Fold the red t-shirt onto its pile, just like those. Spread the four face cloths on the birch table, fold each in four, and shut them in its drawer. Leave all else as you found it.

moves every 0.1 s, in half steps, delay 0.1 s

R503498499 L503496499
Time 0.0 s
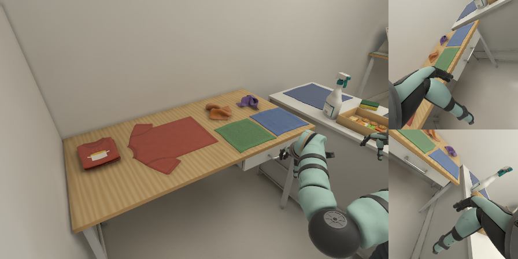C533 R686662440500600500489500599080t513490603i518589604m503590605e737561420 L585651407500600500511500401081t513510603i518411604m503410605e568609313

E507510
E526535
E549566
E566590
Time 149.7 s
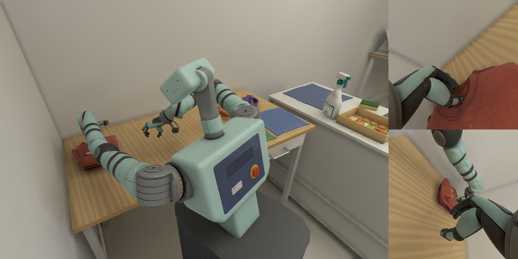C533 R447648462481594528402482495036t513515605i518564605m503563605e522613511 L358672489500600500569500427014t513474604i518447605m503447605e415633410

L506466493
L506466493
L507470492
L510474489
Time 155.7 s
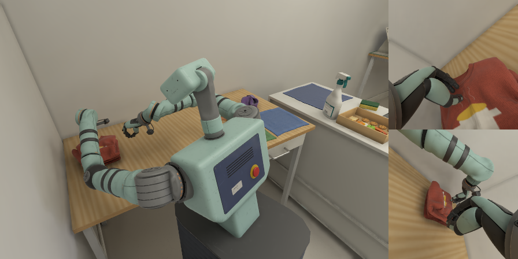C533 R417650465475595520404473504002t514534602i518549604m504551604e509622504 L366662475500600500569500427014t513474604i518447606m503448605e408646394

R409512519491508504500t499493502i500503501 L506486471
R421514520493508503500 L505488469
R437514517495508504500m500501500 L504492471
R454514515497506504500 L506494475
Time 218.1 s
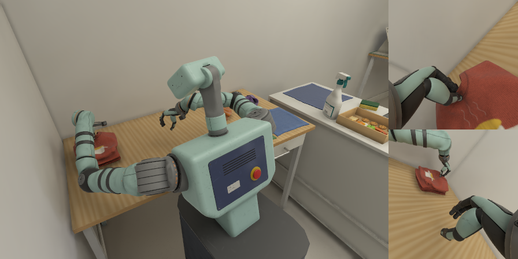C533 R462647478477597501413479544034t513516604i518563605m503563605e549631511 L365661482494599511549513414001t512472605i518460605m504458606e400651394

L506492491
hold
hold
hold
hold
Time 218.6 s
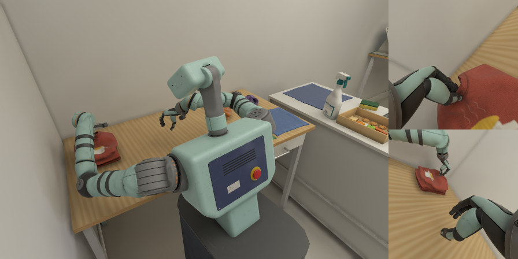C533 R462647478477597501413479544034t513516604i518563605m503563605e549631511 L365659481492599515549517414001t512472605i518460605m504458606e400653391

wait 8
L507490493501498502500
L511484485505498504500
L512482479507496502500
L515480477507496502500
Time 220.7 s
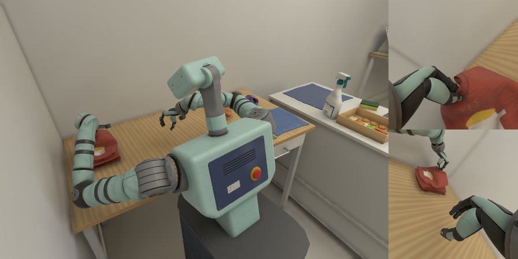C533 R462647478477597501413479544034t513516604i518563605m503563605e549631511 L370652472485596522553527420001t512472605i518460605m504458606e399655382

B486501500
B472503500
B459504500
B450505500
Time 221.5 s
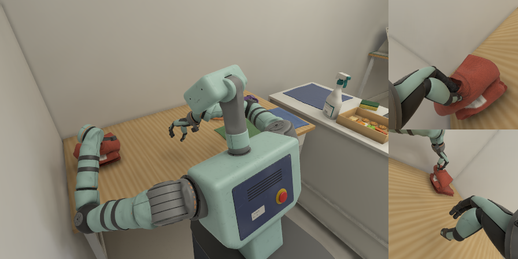C533 R477647452477597502413479544034t513516604i518563605m503563605e564631485 L385652446485596523553527420001t512472605i518460605m504458606e414655355

B463503500
B476502500
B490501500
L499502506500500500500
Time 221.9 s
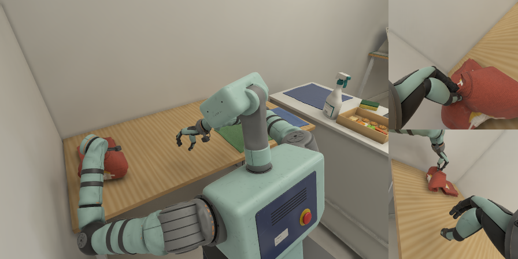C533 R485646436477597502413479544034t513516604i518563605m503563605e572631470 L394652430485596523553527420001t512472605i518460605m504458606e422655341

hold
hold
hold
hold
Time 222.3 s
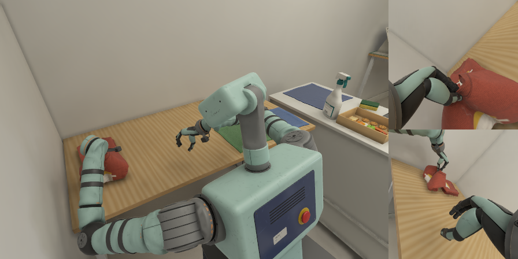C533 R485647438478597501412479544034t513516604i518563605m503563605e572631470 L393653432485596522553527420001t512472605i518460605m504458606e422656340

hold
L501498502
hold
hold
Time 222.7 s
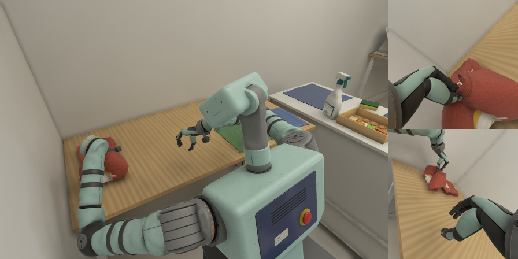C533 R485647437477597501412479544034t513516604i518563605m503563605e572631470 L393653431485596523553527420001t512472605i518460605m504458606e422656340

hold
hold
hold
hold
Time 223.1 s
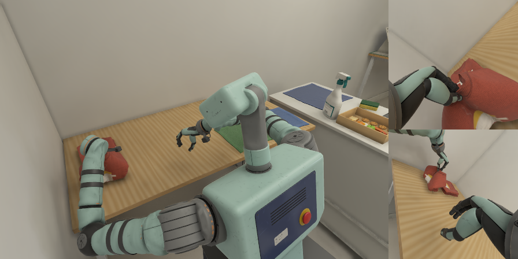C533 R485647437477597501412479544034t513516604i518563605m503563605e572631470 L394652431485596523553527420001t512472605i518460605m504458606e422656340

hold
hold
hold
hold
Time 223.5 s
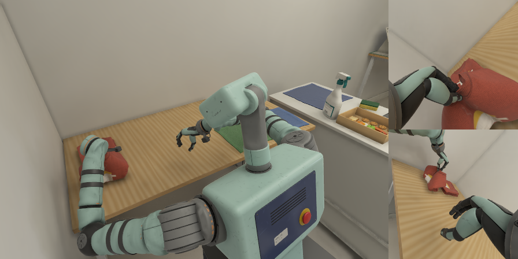C533 R485647437477597501412479544034t513516604i518563605m503563605e572631470 L393653431485596523553527420001t512472605i518460605m504458606e422656340

hold
hold
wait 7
R515496507 L511474502
R526492516503498500500 L519450506497500500500
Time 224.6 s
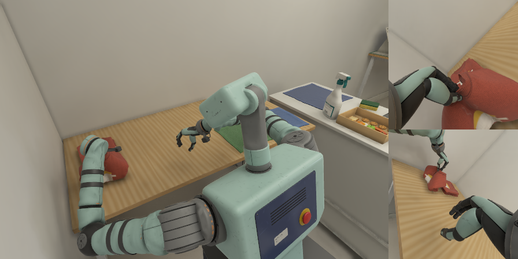C533 R485647437477597501412479544034t513516604i518563605m503563605e572631470 L393653431485596523553527420001t512472605i518460605m504458606e422656340

R534490520 L527442510496500498500
R538492522503500500500 L534444513
R540492525504500502500 L542460514496500498500
R543490528504500502500 L551478515496500498500
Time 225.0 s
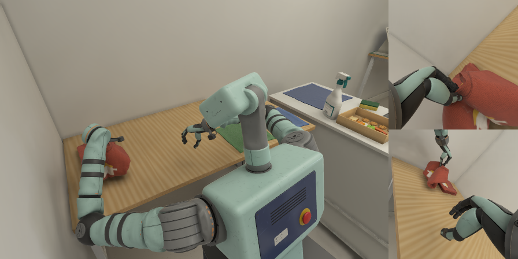C533 R491646441477597503412478543034t513516604i518563605m503563605e581630471 L399642433486597521553525419001t512472605i518460605m504458606e421649346

R547490530503500500500 L563488519498500497500
R548492532503500500500 L574490520498500497500
R550494531503502500500 L585490522496498498500
R552494531503502500500 L594492524496498498500
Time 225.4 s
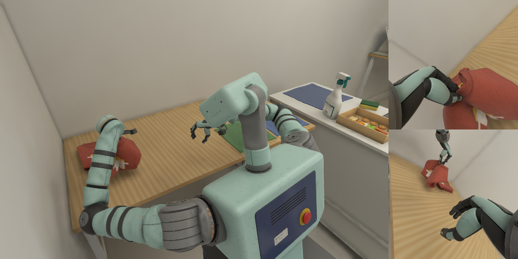C533 R501644448476597505412476542034t513516604i518563605m503563605e595629470 L412639437488598518554522419001t512472605i518460605m504458606e422647352

R552494534504502499500 L600492522498500497500e523496555
R552494534504504499500 L600494522498500497500e527496557
R552494534502506499500 L598494523496500498500
R551494532502508499500e561490475 L594494521
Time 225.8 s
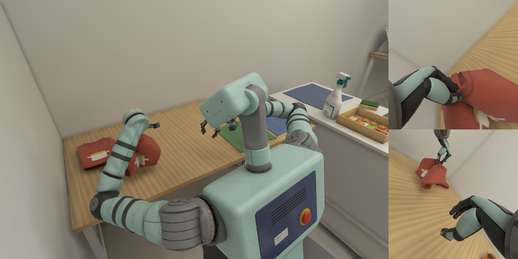C533 R513644456476597508413474543034t513516604i518563605m503563605e611627467 L433639443489598516555519419001t512472605i518460605m504458606e426645363

R550496531503508500500e560484471 L590496519498500497500
R550496531503510500500e558476468 L585496518
R547496530502510499500 L579496514498500497500
R543496528502510499500 L575498512e523470538
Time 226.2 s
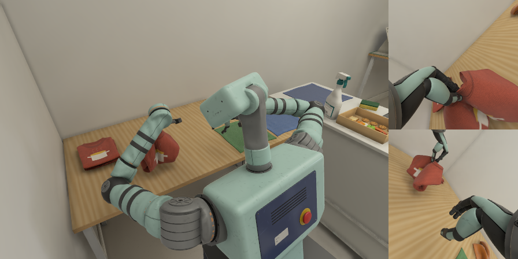C533 R524643464476596511416474548034t513516604i518563605m503563605e626622460 L453638448490599514556517419001t512472605i518460605m504458606e432641375

R539496523502510499500 L568498512499500498500e518462531
R535496521503510498500 L560498511498500497500
R530496518502508499500 L553498508
R525498514500506500500 L546498506e519482523
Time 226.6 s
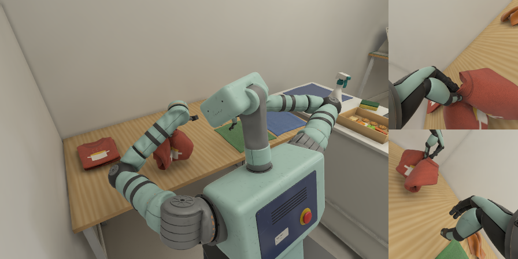C533 R533643470478597514420474554034t513516604i518563605m503563605e635613452 L469639451491599512556515419001t512472605i518460605m504458606e437633382

R516496508502504499500 L526498501e509486513
hold
hold
hold
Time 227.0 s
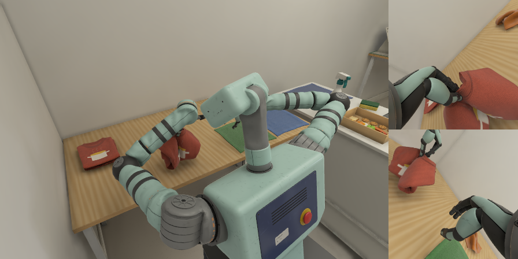C533 R536643473479597515421474556034t513516604i518563605m503563605e638607448 L475639453492599512556514419001t512472605i518460605m504458606e439629385

hold
hold
R504498495
L498496494
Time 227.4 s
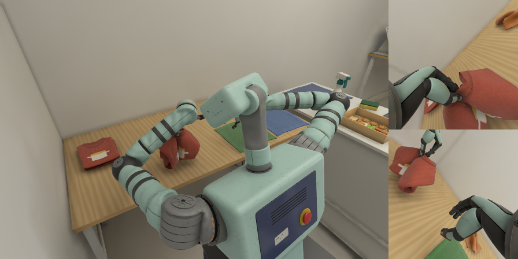C533 R536643473479597515421474556034t513516604i518563605m503563605e638607448 L475639453492599512556514419001t512472605i518460605m504458606e439629385

hold
hold
hold
B503500499
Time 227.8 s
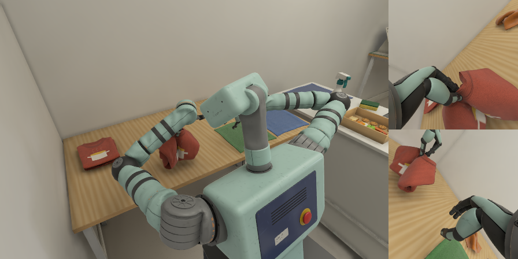C533 R536643473479597515421474556034t513516604i518563605m503563605e638607448 L475639452492599512556514418001t512472605i518460605m504458606e439629385

B511501496
B524502493
B536503489
B546504486
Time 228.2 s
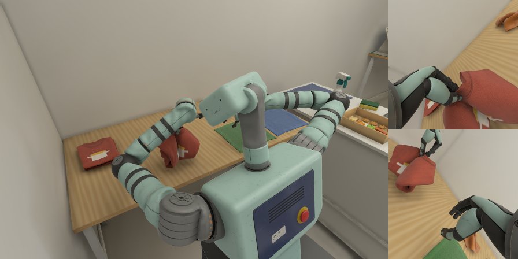C533 R536642476479596516422473557034t513516604i518563605m503563605e636607451 L474638456492599512555515418001t512472605i518460605m504458606e436630390

B552505484
B553505483
B551504484
B546503486
